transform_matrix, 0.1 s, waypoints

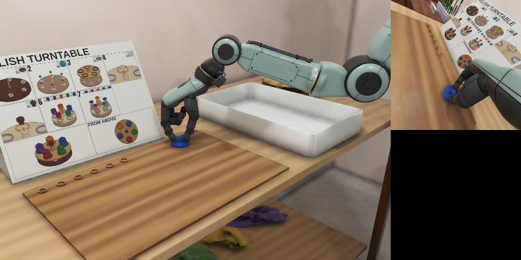R 593 417 839, 0 0 -100, 77 64 0, 7, tips 20 38 149, 21 76 150, 8 53 90, -13 48 79. Base. Camera -123 1044 1245, 67 -64 -38, -69 -72 -1
matrix: -0.638 0.770 -0.003 0.593 0.770 0.638 0.003 0.417 0.004 0.000 -1.000 0.839; gripper: 0.007; thumb: 0.020 0.038 0.149; index: 0.021 0.076 0.150; middle: 0.008 0.053 0.090; ring: -0.013 0.048 0.079
base: 0.000 0.000 0.000

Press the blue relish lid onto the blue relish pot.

matrix: -0.638 0.770 -0.003 0.593 0.770 0.638 0.003 0.418 0.004 0.000 -1.000 0.838; gripper: 0.000; thumb: 0.020 0.042 0.149; index: 0.022 0.071 0.150; middle: 0.008 0.053 0.089; ring: -0.013 0.049 0.079
